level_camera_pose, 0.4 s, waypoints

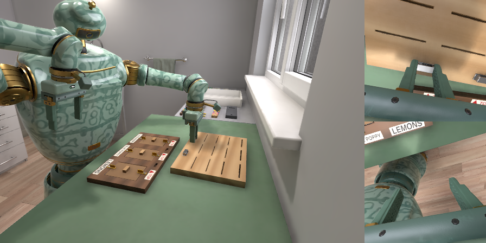R -337 209 570, -15 99 4, -27 0 -96, 84. L 55 341 758, 0 100 0, -30 0 -95, 28. Base. Camera 377, 1 34 94, 100 -2 0
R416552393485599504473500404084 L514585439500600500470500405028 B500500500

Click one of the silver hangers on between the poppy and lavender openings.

L514584439500600500470500405000
